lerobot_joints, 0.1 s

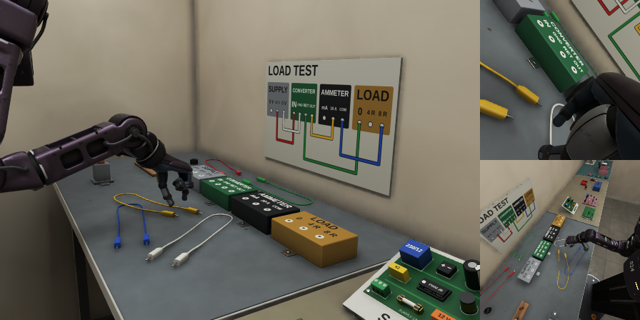R joints -24 11 12 130 17 -64 -7, 344 -240 62, 12 -7 -99, 99 7 12, 13, tips 12 21 105, 13 57 106, 5 36 62, -8 34 56, -18 33 50. Torso joints 791. Base. Camera -115 -974 337, 64 73 -21, 75 -66 0
{"j1.pos": -24.4, "j2.pos": 11.5, "j3.pos": 12.2, "j4.pos": 130.3, "j5.pos": 16.5, "j6.pos": -63.6, "j7.pos": -7.3, "grip.pos": 16, "thumb_x.pos": 12.2, "thumb_y.pos": 20.9, "thumb_z.pos": 104.7, "index_x.pos": 12.6, "index_y.pos": 56.8, "index_z.pos": 105.7, "middle_x.pos": 5.3, "middle_y.pos": 36.4, "middle_z.pos": 62.4, "ring_x.pos": -8.3, "ring_y.pos": 33.5, "ring_z.pos": 55.6, "little_x.pos": -18.1, "little_y.pos": 32.9, "little_z.pos": 50.3, "t1.pos": 791.4, "forward.pos": 0.0, "left.pos": 0.0, "turn_left.pos": 0.0}

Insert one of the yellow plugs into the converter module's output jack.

{"j1.pos": -24.1, "j2.pos": 9.7, "j3.pos": 0.8, "j4.pos": 132.6, "j5.pos": 0.5, "j6.pos": -65.2, "j7.pos": -14.2, "grip.pos": 16, "thumb_x.pos": 12.2, "thumb_y.pos": 21.3, "thumb_z.pos": 104.0, "index_x.pos": 12.0, "index_y.pos": 57.2, "index_z.pos": 105.1, "middle_x.pos": 5.2, "middle_y.pos": 36.4, "middle_z.pos": 62.5, "ring_x.pos": -8.3, "ring_y.pos": 33.6, "ring_z.pos": 55.6, "little_x.pos": -17.7, "little_y.pos": 32.9, "little_z.pos": 50.8, "t1.pos": 790.8, "forward.pos": 0.0, "left.pos": 0.0, "turn_left.pos": 0.0}
